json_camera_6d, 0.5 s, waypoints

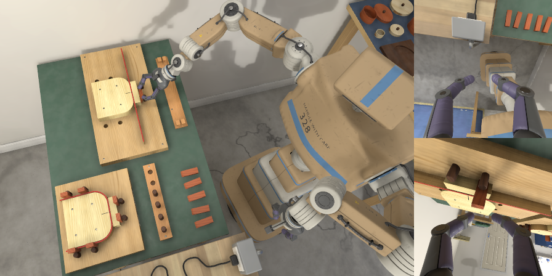R -280 -201 1365, -77 41 50, 38 91 -16, 32, tips 0 -25 146, 0 24 146. L 230 268 982, -6 38 92, -45 -83 32, 32, tips 0 24 146, 0 -24 147. Base. Camera 1327, 6 -38 -92
{"right": {"position": [-0.280, -0.201, 1.365], "rotation": [0.519, -0.062, 0.853, 0.379, 0.910, -0.165], "gripper": 0.032, "thumb": [0.000, -0.025, 0.146], "index": [0.000, 0.024, 0.146]}, "left": {"position": [0.230, 0.268, 0.982], "rotation": [-0.891, 0.396, -0.221, -0.450, -0.835, 0.318], "gripper": 0.032, "thumb": [0.000, 0.024, 0.146], "index": [0.000, -0.024, 0.147]}, "base": [0.000, 0.000, 0.000]}

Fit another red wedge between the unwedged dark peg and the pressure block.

{"right": {"position": [-0.223, -0.131, 1.340], "rotation": [0.204, -0.663, 0.720, 0.693, 0.617, 0.372], "gripper": 0.031, "thumb": [0.000, -0.025, 0.146], "index": [0.000, 0.024, 0.146]}, "left": {"position": [0.229, 0.268, 0.982], "rotation": [-0.891, 0.396, -0.220, -0.449, -0.835, 0.317], "gripper": 0.032, "thumb": [0.000, 0.025, 0.147], "index": [0.000, -0.025, 0.147]}, "base": [0.000, 0.000, 0.000]}
